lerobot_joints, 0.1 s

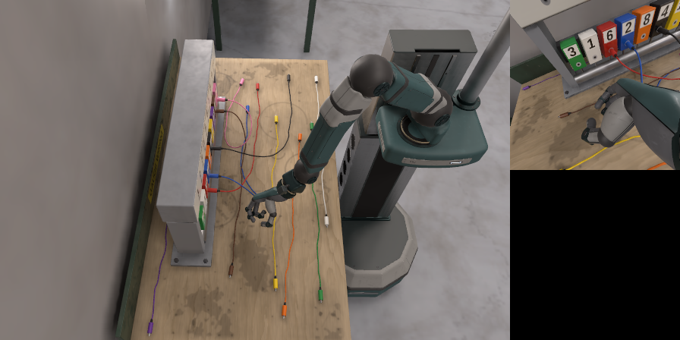R joints 67 43 122 -28 84, 309 -499 115, 75 -23 -62, -55 -74 -39, 13, tips 17 27 107, 17 67 108, 6 44 74. Torso joints 703. Base. Camera 892 -505 1340, -54 0 -84, 0 100 0
{"j1.pos": 67.1, "j2.pos": 42.8, "j3.pos": 121.8, "j4.pos": -27.7, "j5.pos": 84.4, "grip.pos": 14, "thumb_x.pos": 17.1, "thumb_y.pos": 27.0, "thumb_z.pos": 106.6, "index_x.pos": 17.3, "index_y.pos": 67.0, "index_z.pos": 108.0, "middle_x.pos": 6.0, "middle_y.pos": 43.5, "middle_z.pos": 74.2, "t1.pos": 703.1, "forward.pos": 0.0, "left.pos": 0.0, "turn_left.pos": 0.0}

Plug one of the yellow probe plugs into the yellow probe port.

{"j1.pos": 63.9, "j2.pos": 45.1, "j3.pos": 121.6, "j4.pos": -31.3, "j5.pos": 77.4, "grip.pos": 14, "thumb_x.pos": 17.2, "thumb_y.pos": 26.2, "thumb_z.pos": 106.3, "index_x.pos": 17.0, "index_y.pos": 67.5, "index_z.pos": 107.8, "middle_x.pos": 5.8, "middle_y.pos": 43.6, "middle_z.pos": 74.3, "t1.pos": 703.1, "forward.pos": -0.1, "left.pos": 0.0, "turn_left.pos": 0.0}
